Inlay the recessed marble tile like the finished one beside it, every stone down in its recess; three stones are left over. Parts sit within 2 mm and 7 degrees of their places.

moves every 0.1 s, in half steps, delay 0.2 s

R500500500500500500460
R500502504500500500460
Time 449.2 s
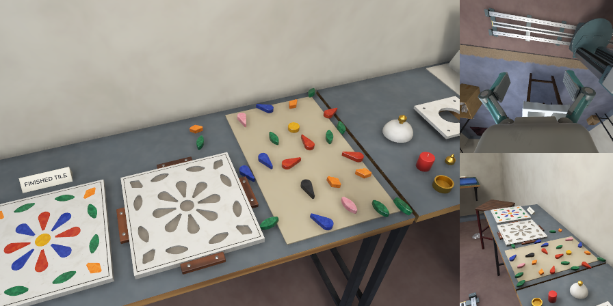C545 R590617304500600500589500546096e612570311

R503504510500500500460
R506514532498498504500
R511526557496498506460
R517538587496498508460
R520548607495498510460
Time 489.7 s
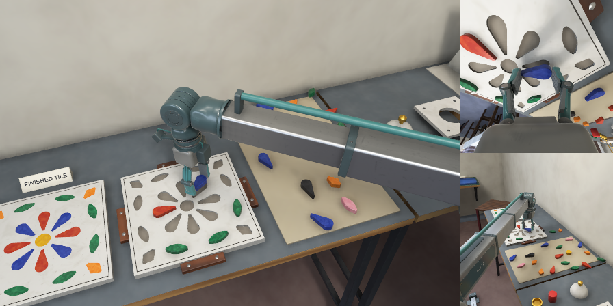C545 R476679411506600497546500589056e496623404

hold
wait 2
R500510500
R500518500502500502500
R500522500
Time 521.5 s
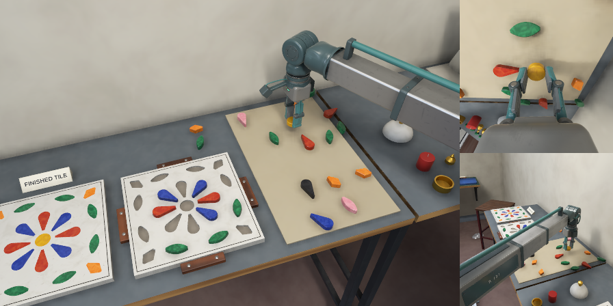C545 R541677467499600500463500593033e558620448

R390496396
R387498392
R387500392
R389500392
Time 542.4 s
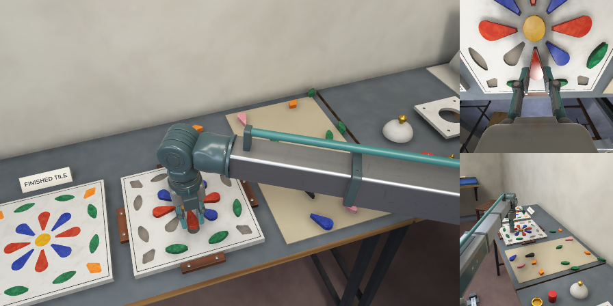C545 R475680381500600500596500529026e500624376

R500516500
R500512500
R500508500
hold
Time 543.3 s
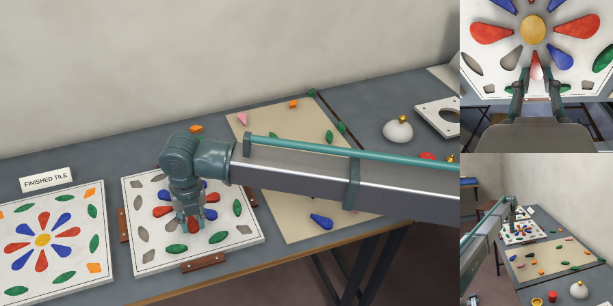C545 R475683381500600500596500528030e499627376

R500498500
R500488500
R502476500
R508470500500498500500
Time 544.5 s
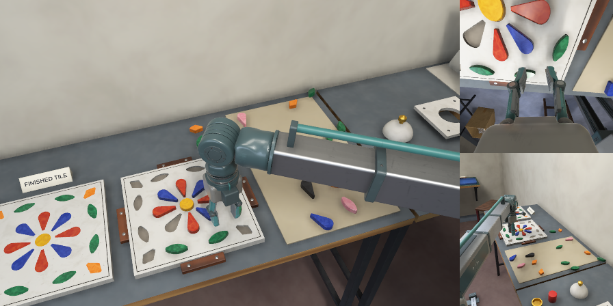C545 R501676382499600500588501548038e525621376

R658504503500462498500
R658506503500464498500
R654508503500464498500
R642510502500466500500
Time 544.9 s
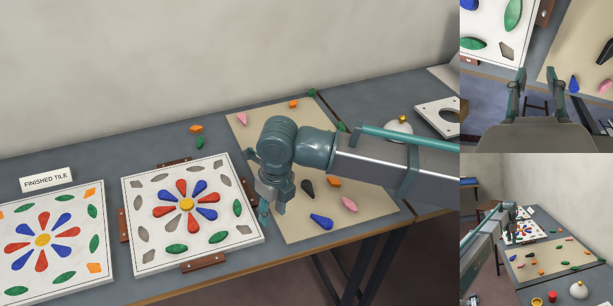C545 R531677383499600500573501568038e552621375

R624512501500470500500
R590512501502478500500
R556510501
R526508500500494498500
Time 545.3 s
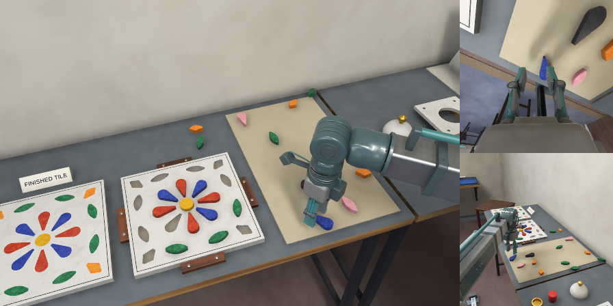C545 R550678383499600500562501579038e574623374

R510504499500498498500
hold
R500500500
hold
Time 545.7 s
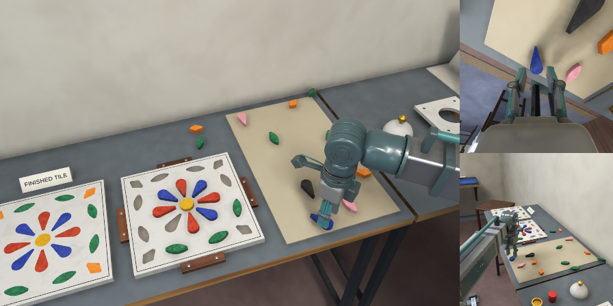C545 R554679383500600500559500580038e577624374

hold
R500512500
R498524500
R498530500
R498526500
R500518500
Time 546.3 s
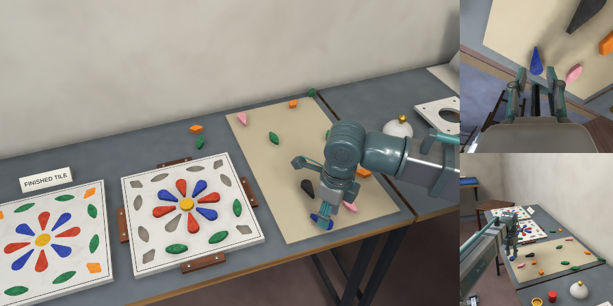C545 R554682383500600500560500580038e577626374

hold
hold
hold
R500500500500500500479
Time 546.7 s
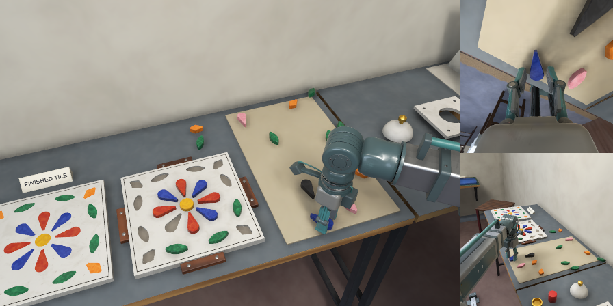C545 R553685383500600500560500580038e577628374

hold
hold
hold
hold
hold
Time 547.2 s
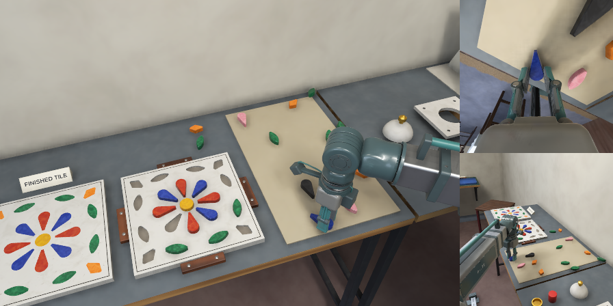C545 R553685383500600500560500580026e577628374

R500496500
R500482500
R500468500
R492460500500504500500
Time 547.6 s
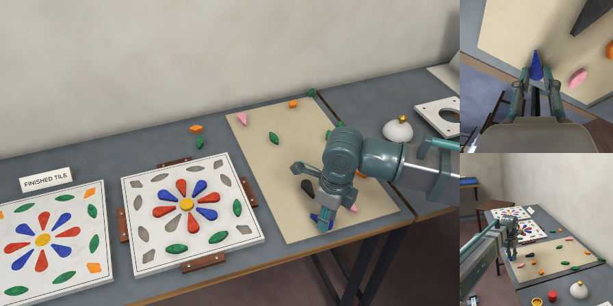C545 R553684383500600500560500580026e577628374

R478460499500510500500
R446464499500524500500
R414472499500538500500
R380482501500552500500
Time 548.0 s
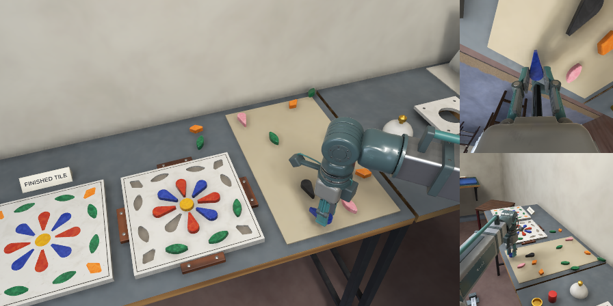C545 R550677383500600500564500577026e573622374

R358488500500562500500
R346494501500568500500
R342498501500570500500
R342500499500570502500
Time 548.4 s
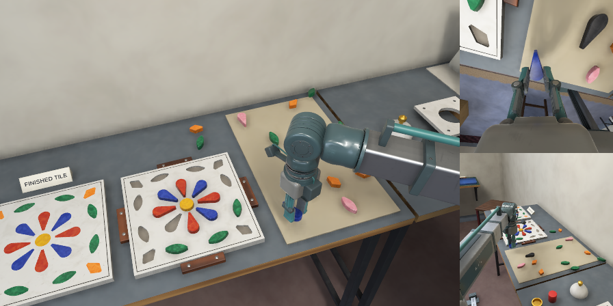C545 R528675383501600500586499551026e551620375

R344500499500570502500
R344500499500570502500
R344504499500570502500
R344506501500570502500
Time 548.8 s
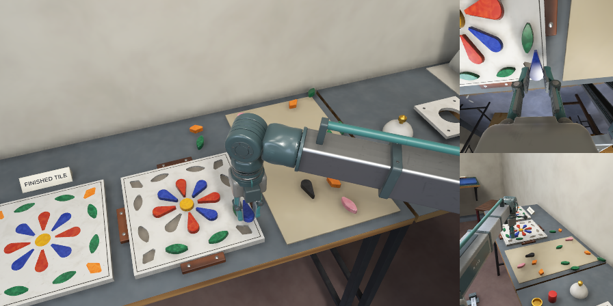C545 R501674383500600500599499512026e525619376

R346510501500570502500
R356512500500564500500
R374514499500556500500
R410514499500540500500
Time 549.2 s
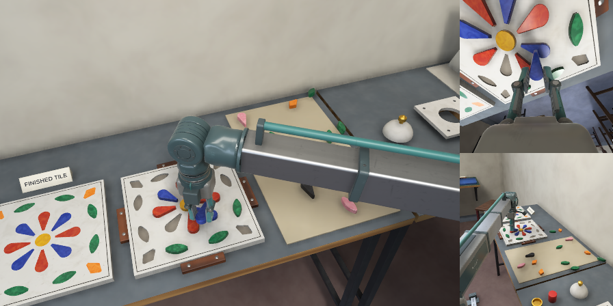C545 R474676383500600500596500472026e498620377

R446512499500526502500
R476508499
hold
R498502500
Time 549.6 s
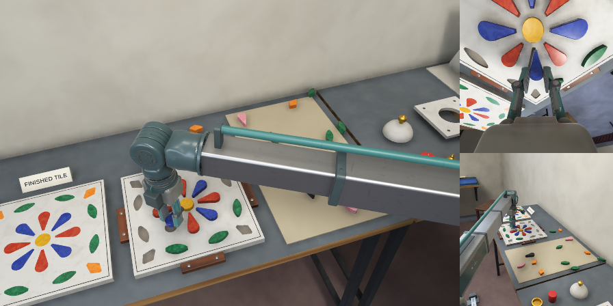C545 R462678383500600500589500454026e486622377

hold
hold
R500510500
R500518500500498500500
R500524500
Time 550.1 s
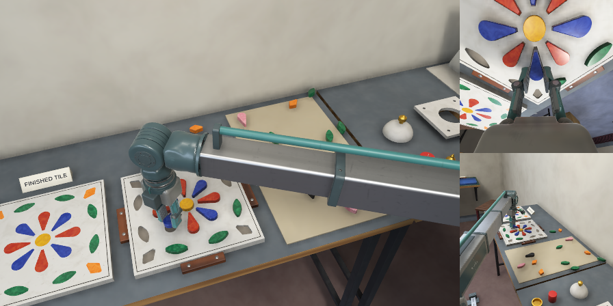C545 R462679383500600500589500454026e486623377

R500522500
R500518500
R500512500
R500508500
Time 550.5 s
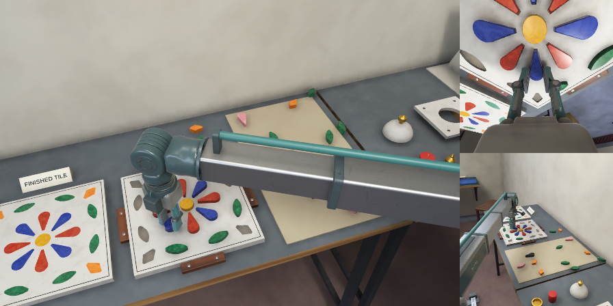C545 R462683383500600500589500454026e486626377

hold
hold
R500502500500500500510
R500502500500500500507
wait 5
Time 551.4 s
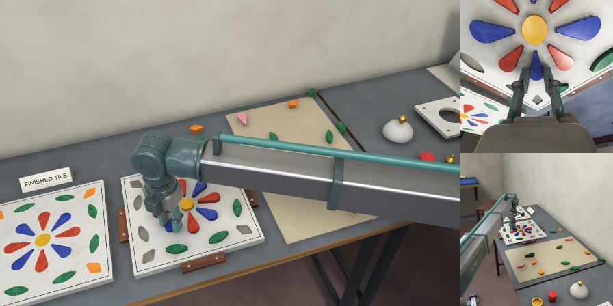C545 R462683383500600500589500454026e486627377

hold
hold
hold
R500492500
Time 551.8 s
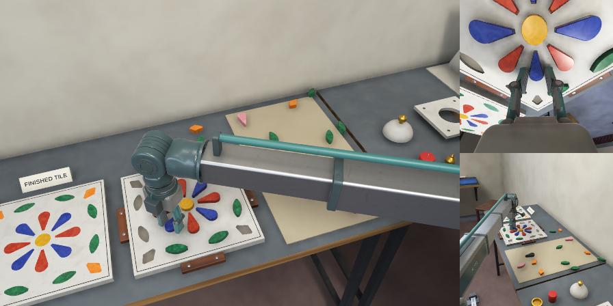C545 R462684383500600500589500454033e486627377

R500480500
R504470502
R510468507
R529472520500496500500
R556478541500494500500
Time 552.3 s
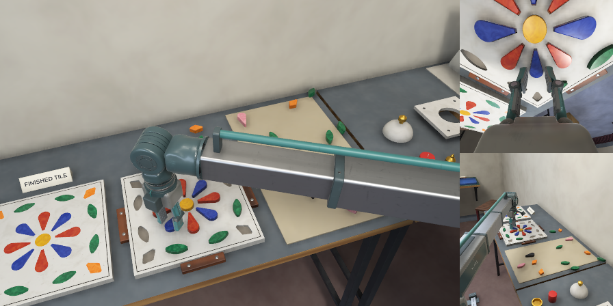C545 R462680383500600500589500454033e487624377

R586484561500492500500
R609488578500490500500
R621494585500488500500
R627498589500486500500
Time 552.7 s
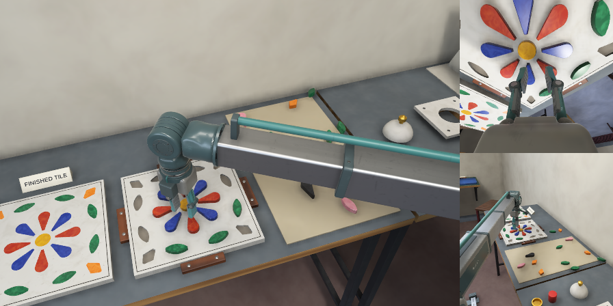C545 R475676392500600500591500458033e499621385

R629500589500486500500
R629500589500486500500
R627500589500486498500
R628500591500486498500
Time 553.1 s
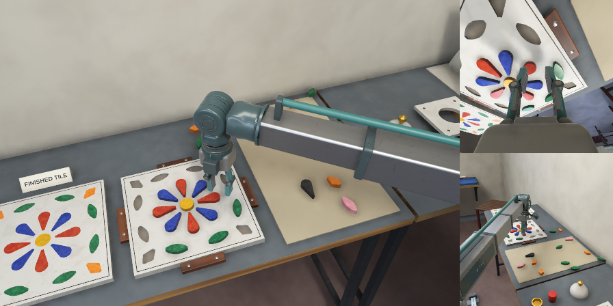C545 R499676409499600500594501467033e520621398

R628500591502488498500
R628500591502488500500
R627500589502488500500
R627502589500486500500
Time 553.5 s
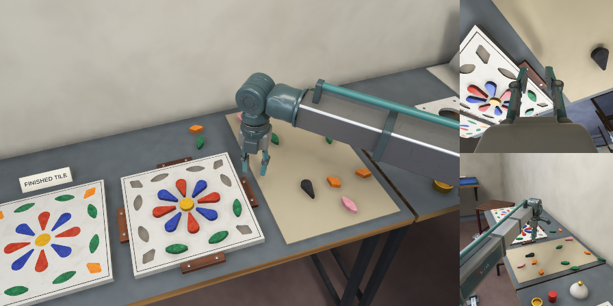C545 R518676423500600500596500473033e540621411

R629502589500486498500
R629502589500486498500
R627504589500488498500
R627506589500488500500
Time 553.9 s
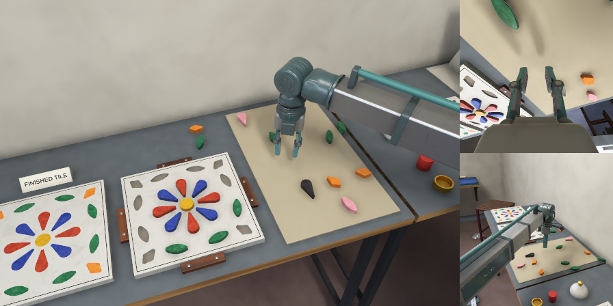C545 R540676438500600500598500481033e560621424

R621510585502488500500
R613512578502488500500
R588512563502490498500
R559510543
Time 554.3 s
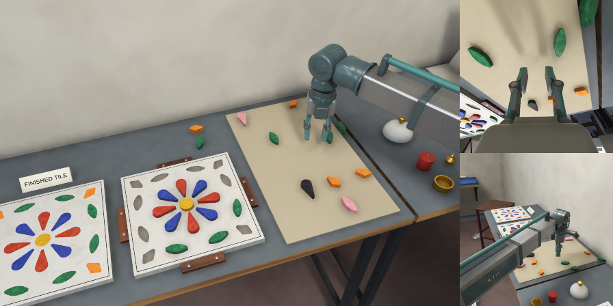C545 R561678453499600500599501488033e579622436

R531508522
hold
R504502502
hold
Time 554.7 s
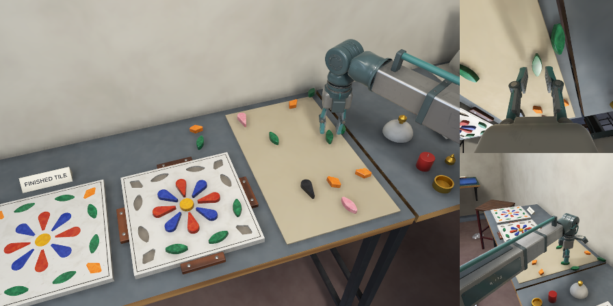C545 R569679459500600500600500491033e586624440

hold
R498514500
R498526500
R498532500
R498526500
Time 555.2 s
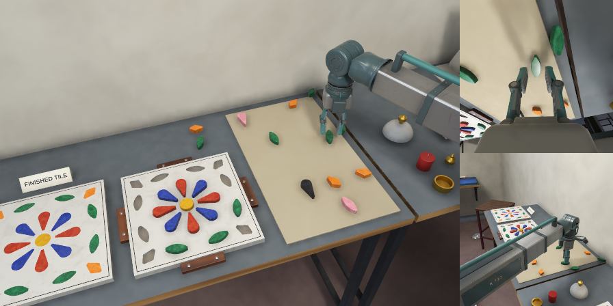C545 R569681459500600500600500491033e585625440

R500516500
hold
hold
hold
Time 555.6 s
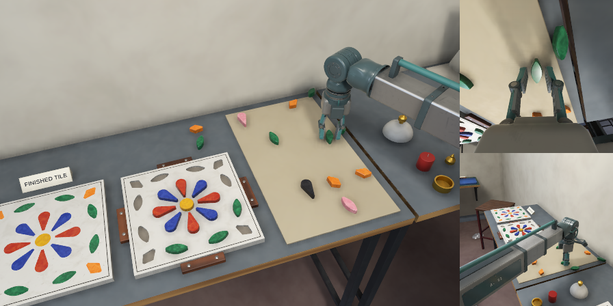C545 R569685459500600500600500491033e585628440

R500500500500500500479
hold
hold
hold
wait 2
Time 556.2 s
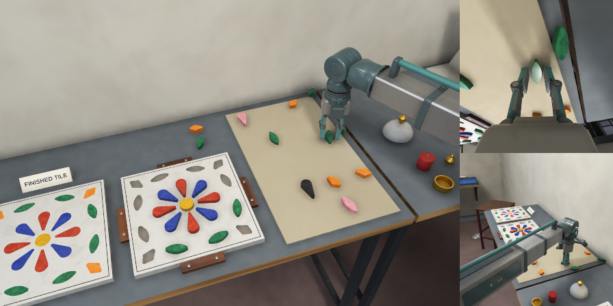C545 R569685459500600500600500491020e585628440

R500498500
R500484500
R498468500
R494458494
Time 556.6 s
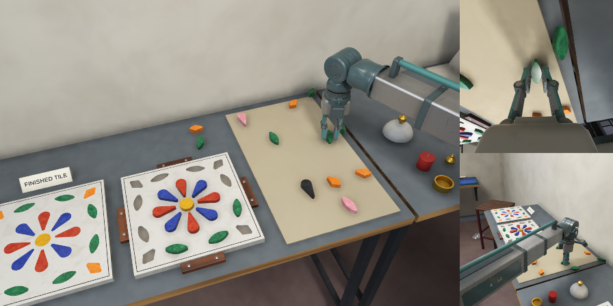C545 R569685459500600500600500491020e585628440

R481458487500498500500
R454464471500494500500
R427472452500488500500
R398482434500484500500
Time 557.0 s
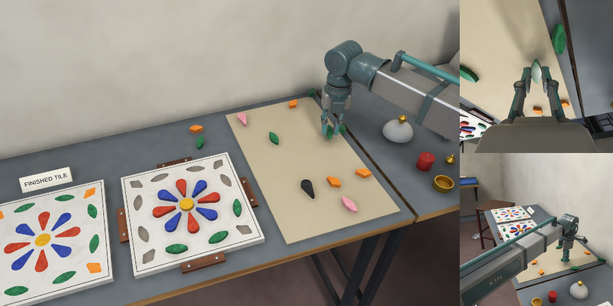C545 R567678458500600500600500491020e583622438

R379490421500482500500
R369496416500482500500
R367498414498482500500
R367500414498482502500
